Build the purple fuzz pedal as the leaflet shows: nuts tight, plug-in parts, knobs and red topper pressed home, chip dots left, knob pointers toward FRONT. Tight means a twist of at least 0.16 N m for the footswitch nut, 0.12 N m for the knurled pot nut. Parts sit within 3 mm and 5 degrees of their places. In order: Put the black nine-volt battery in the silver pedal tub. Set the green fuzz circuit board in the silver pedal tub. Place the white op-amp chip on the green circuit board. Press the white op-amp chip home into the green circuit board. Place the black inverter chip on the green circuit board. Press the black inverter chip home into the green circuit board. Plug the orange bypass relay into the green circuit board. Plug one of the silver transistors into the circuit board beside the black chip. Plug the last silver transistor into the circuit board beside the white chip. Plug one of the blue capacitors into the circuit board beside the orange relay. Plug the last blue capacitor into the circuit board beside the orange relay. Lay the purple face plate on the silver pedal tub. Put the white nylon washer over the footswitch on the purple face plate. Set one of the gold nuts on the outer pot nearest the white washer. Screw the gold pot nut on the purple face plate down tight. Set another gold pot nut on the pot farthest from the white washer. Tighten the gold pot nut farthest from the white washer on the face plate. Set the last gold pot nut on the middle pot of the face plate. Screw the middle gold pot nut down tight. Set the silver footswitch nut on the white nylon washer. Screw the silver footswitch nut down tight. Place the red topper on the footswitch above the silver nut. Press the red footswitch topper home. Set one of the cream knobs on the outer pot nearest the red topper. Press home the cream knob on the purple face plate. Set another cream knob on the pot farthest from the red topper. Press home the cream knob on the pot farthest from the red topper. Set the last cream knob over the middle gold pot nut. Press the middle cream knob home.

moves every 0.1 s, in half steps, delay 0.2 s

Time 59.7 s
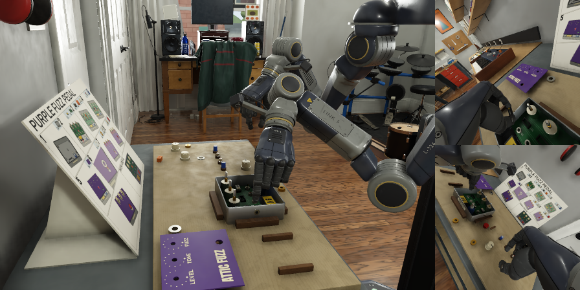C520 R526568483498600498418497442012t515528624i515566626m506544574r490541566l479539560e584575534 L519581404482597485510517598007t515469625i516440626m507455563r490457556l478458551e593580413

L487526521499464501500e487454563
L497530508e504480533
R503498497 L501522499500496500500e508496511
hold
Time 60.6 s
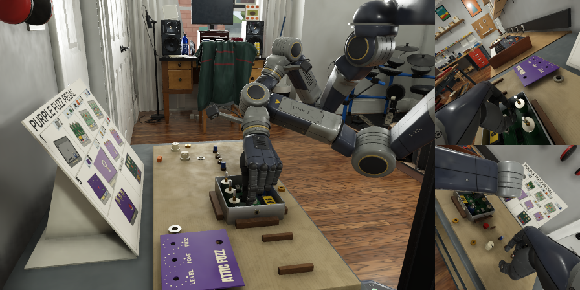C520 R526568483498600498419497442012t515528624i515566626m506544574r490541566l479539560e584575534 L516587409487597479480519596007t515469625i516440626m507455563r490457556l478458551e590568432

L501510496500500503500e508498509
L500506497e506496509
L501504499e503496509
L503504500e504496510
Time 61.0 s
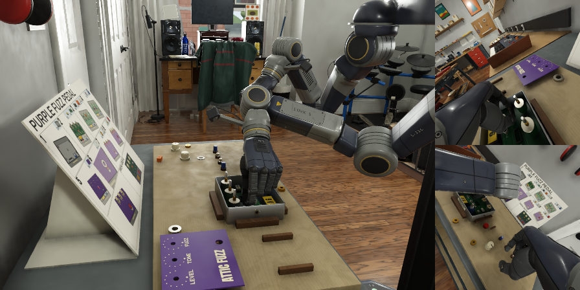C520 R526568483498600498418497442012t515528624i515566626m506544574r490541566l479539560e584575534 L516589408486597479480518596007t515469625i516440626m507455563r490457556l478458551e591569433

Le504494510
hold
L503504500t500489497i502513496e503494509
Le504494513
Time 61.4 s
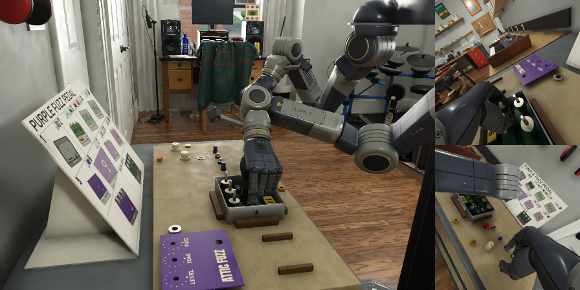C520 R526567483498600498418497442012t515528624i515566626m506544574r490541566l479539560e584575534 L516589408486597479480518596007t515468624i515439626m507455563r490457556l478458551e592568435

hold
Le503494509
hold
hold
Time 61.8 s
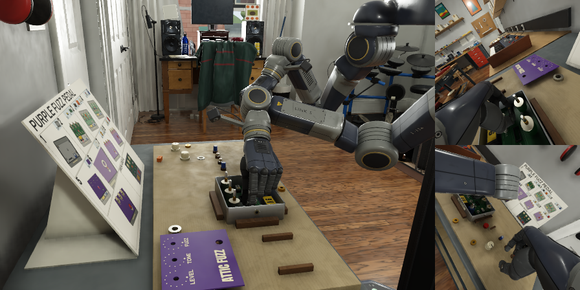C520 R526568483498600498418497442012t515528624i515566626m506544574r490541566l479539560e584575534 L516589409486597479479518596006t515468624i515439626m507455563r490457556l478458551e593567437

hold
L503504500
hold
L500504500
L500504497
L501504496
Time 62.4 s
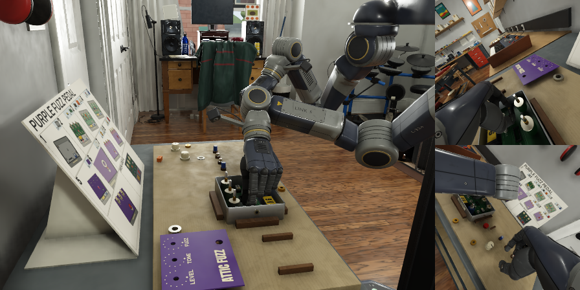C520 R526568483498600498418497442012t515528624i515566626m506544574r490541566l479539560e584575534 L516589409486597479479518596006t516468624i515439626m507455563r490457556l478458551e593566438

L504504496
hold
L506504497
hold
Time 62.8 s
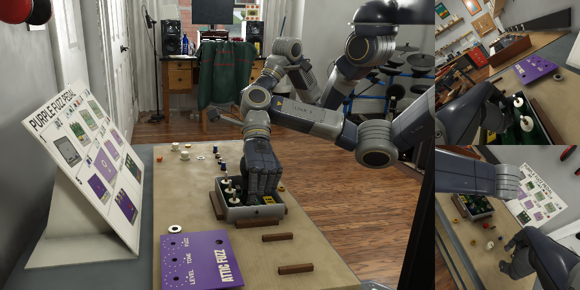C520 R526568483498600498418497442012t515528624i515566626m506544574r490541566l479539560e584575534 L516589409486597479480518596007t515468624i515439626m507455563r490457556l478458551e593566438

L506504500
L504504501
L501504501t498490498
L500504500
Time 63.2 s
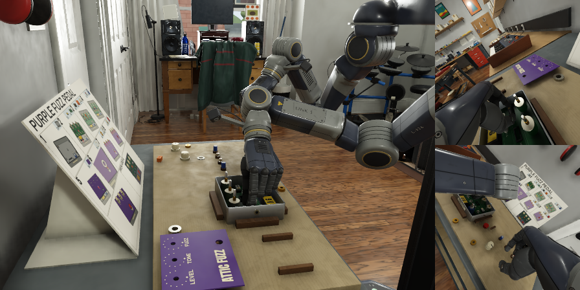C520 R526568483498600498418497442012t515528624i515566626m506544574r490541566l479539560e584575534 L516589409486597479480518596006t516468624i515439626m507455563r490457556l478458551e593566438

hold
L503504497
hold
hold
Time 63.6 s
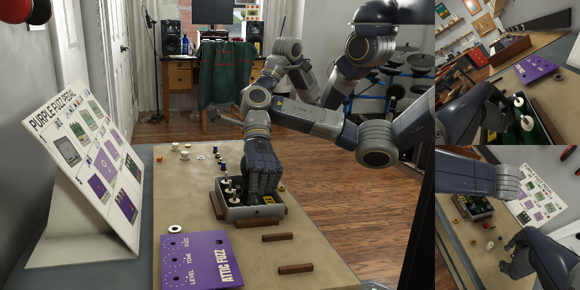C520 R526567483498600498419497442012t515528624i515566626m506544574r490541566l479539560e584575534 L516589409486597479479518596006t515468625i515439626m507455563r490457556l478458551e593566438

L503504500t500493498i502511497
L501504501t500498499i501504499
Lt500501500i500499500
L501502501t500503500i499498499
L503496500t500504500i499498499
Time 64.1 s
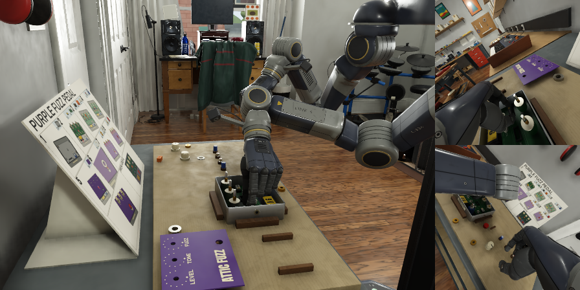C520 R526568483498600498418497442012t515528624i515566626m506544574r490541566l479539560e584575534 L516589409486597479479518596007t515468624i516438626m507455563r490457556l478458551e593566438

L501492499t500506501i499497500
L501486499t500504500i500497500m500501505r500502504l501502502e497490508
L501482499501502499500t500501500i500499500m500501504r500501503l501502503e501486516
L503472500507510499500m500501507r500502506l500502505e507486518
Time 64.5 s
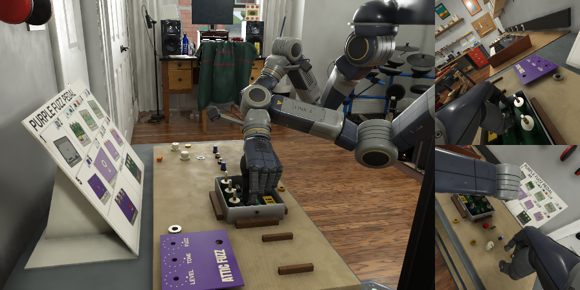C520 R526568483498600498418497442012t515528624i515566626m506544574r490541566l479539560e584575534 L516589409486597479480518596012t515472625i515435626m507455563r490457556l478458551e593566438

L504466499514520497500t500499500i500501500r500500504l500501504e513492516
L506472500528538495500m499499504r500500504e518500510
L506486503538554491500m499499503r500500502l501500502
L504494504536554488500m500500502r500500502
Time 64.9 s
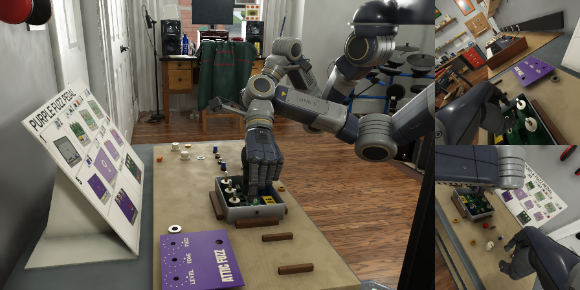C520 R526568483498600498418497442012t515528624i515566626m506544574r490541566l479539560e584575534 L516583410486598486488513598013t515473625i515433626m507457570r490459562l478461556e594563442

L503498503530546488500m500500502r500500502l501500502
L501504501521534490500m500500502
L500510500513520493500r500501501l500500501
L501508499504510496500r500501501
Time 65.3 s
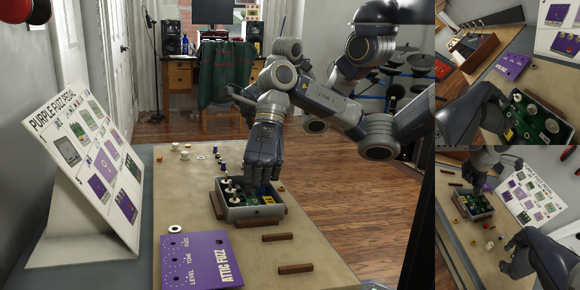C520 R526567483498600498419497442012t515528624i515566626m506544574r490541566l479539560e584575534 L517581412495599516525486596013t515472625i515434626m506456573r490459565l479461559e596563442

L503502500
L503498500500500500500
hold
L501500499
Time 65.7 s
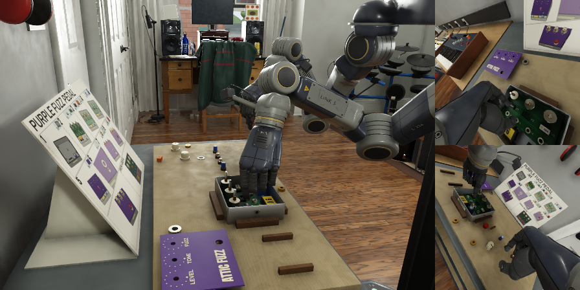C520 R526568483498600498418497442012t515528624i515566626m506544574r490541566l479539560e584575534 L517583412500598522534480592013t515472625i515434626m506456574r490460566l479461559e595563442

L503506500
L503510500
L503512500
L503510500
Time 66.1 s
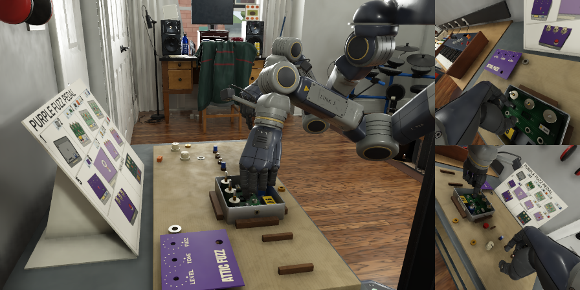C520 R526568483498600498418497442012t515528624i515566626m506544574r490541566l479539560e584575534 L517583412500598522533480592013t515472625i515434626m506456574r490460566l479461560e595563442

L504508499
L503506497
L501506499
L501506499
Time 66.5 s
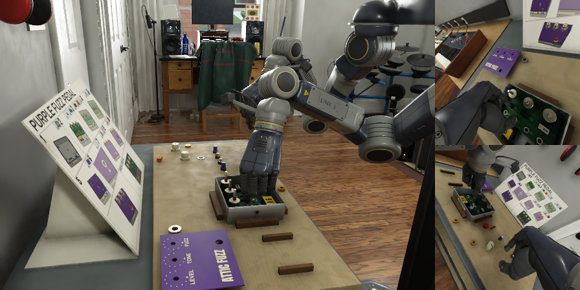C520 R526568483498600498418497442012t515528624i515566626m506544574r490541566l479539560e584575534 L517586413500598522534480592013t515472625i515434626m506456574r490460566l479461560e596564441

L503510500501500499500
L503514500
L503518500i500499500
L501522501
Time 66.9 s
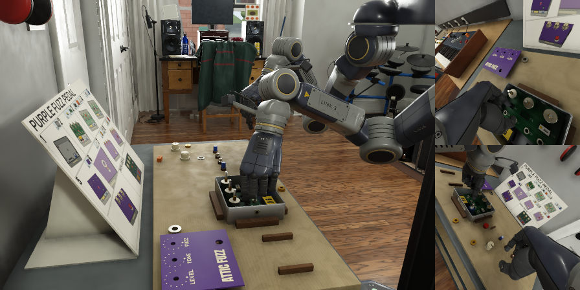C520 R526567483498600498418497442012t515528624i515566626m506544574r490541566l479539560e584575534 L517586412499598522533480592012t515472625i515435625m506456574r490460566l479461560e596565441

L503524503
L503528506i499496501
L504530507i499494502
L504534507
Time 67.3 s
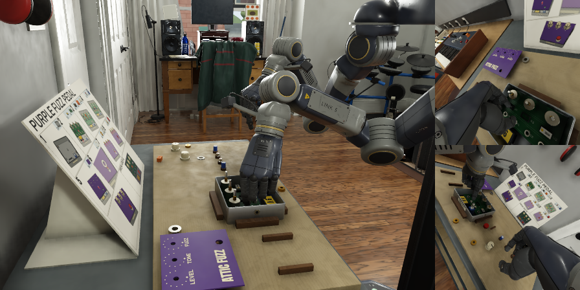C520 R527567483498600498419497442012t515528624i515566626m506544574r490541566l479539560e584575534 L517587411498598521533481592011t515472625i516438624m506456574r490460566l479461560e596565440

Li499491503
L504530510i498490504
L504520510i498488504e503496506
L504508510i498487504
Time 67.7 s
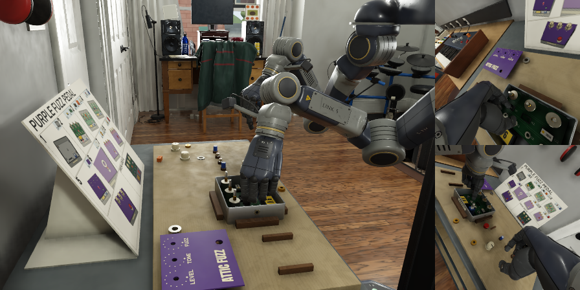C520 R527567483498600498419497442012t515528624i515566626m506544574r490541566l479539560e584575534 L517588411497598520533482593009t515472625i516440623m506456574r490460566l479461560e597566440

L503498509i498487503
L503490503i498488502
L503486500
L503486497i499496500
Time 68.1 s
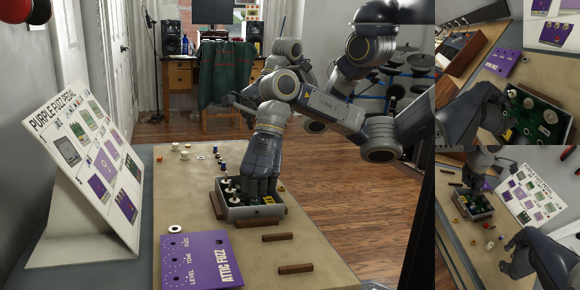C520 R526568483498600498418497442012t515528624i515566626m506544574r490541566l479539560e584575534 L517586413499598521533480592013t515472625i515434626m506456574r490460566l479461560e596564441

L503490497i501506499
Li501508499
Li501507499
hold
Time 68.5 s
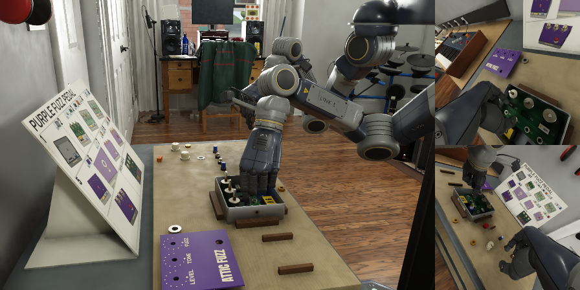C520 R526567483498600498418497442012t515528624i515566626m506544574r490541566l479539560e584575534 L517584412500598522533479592016t515472625i514428627m506456574r490460566l479461560e595563442

hold
hold
hold
L503500497
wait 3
R476498498503490503500t500496500i500503500 L504474496500502500500
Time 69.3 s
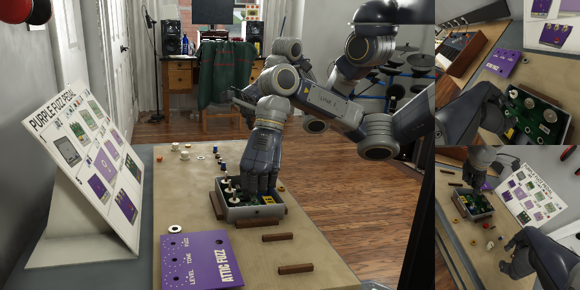C520 R526567483498600498418497442012t515528624i515566626m506544574r490541566l479539560e584575534 L517584412500598522533479592013t515472625i515434626m506456574r490460566l479461560e595563442

R446498497508480506500 L510448490499510501500
R419500495511470509500 L522434473494530503500
R402500495511462511500t500499500 L534432455491550503500
R394498494511458514500 L545448440489566503500e497512486
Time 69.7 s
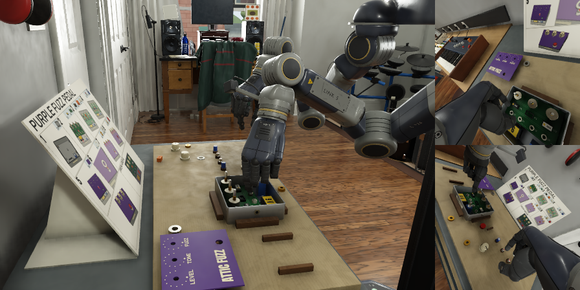C520 R518567483495600502425498434016t515525624i515568626m506544574r490541566l479539560e580573536 L519577411501598521539480590013t515472625i515434626m506456574r490460566l479461560e594562442

R393498496510458516500 L553468431487576504500
R393498499508458517500e439452501 L556484429490580507500
R391500497508458517500e441450494 L557494427490582510500
R393506499505460517500e441454482 L557498427490584510500
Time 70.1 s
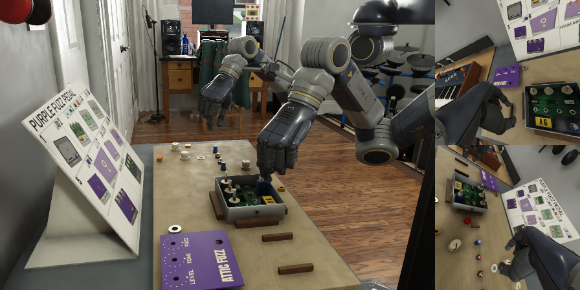C520 R494568482485599506450498414017t515525624i515569626m506544574r490541566l479539560e566563538 L529567397506599511579489560013t515472625i515434626m506456574r490460566l479461560e593565439

R397512497504460518500e444458474 L557498430491580511500
R412522499503466517500 L546498441494564511500e442484467
R429532499503472514500 L534498455497550508500e423422519
R439540501503476511500 L529500466497540506500e410372546
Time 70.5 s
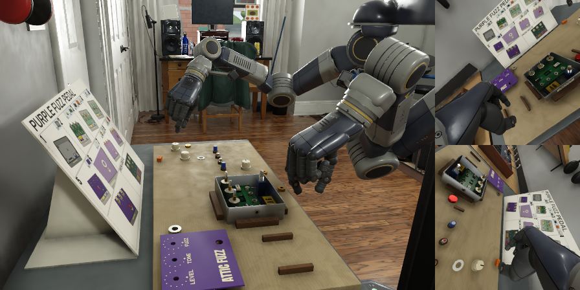C520 R470569481471596504478497402017t515525624i515569626m506544574r490541566l479539560e552552534 L541566382502600502600498506013t515472625i515434626m506456574r490460566l479461560e587569429

R456552501501482510500 L522506476499532504500e426384530
R475560500500488506500 L516510482499524501500e452422505
R490552498 L511508489e477462500
R499536499
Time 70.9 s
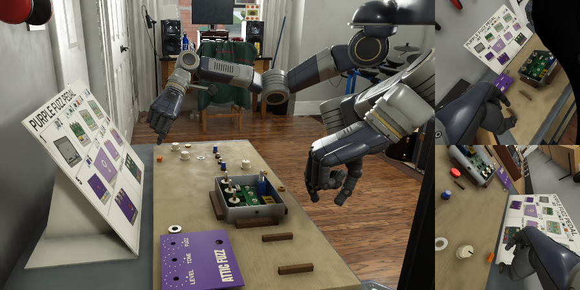C520 R458580481465594499494497400017t515525624i515569626m506544574r490541566l479539560e546549528 L546567375497600501598503479013t515472625i515434626m506456574r490460566l479461560e571548433

hold
R503502500
hold
hold
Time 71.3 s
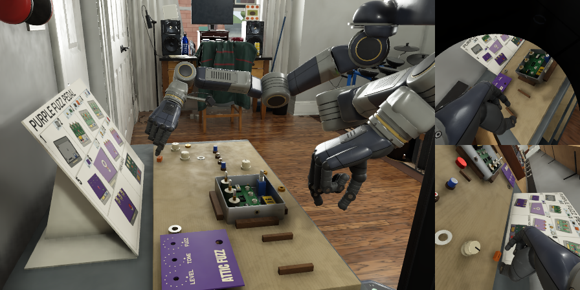C520 R457586481464593499496497400017t515525624i515569626m506544574r490541566l479539560e546551526 L547568374497600501597503476013t515472625i515434626m506456574r490460566l479461560e568543433

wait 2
R503496497
R503496494
R501496496
hold
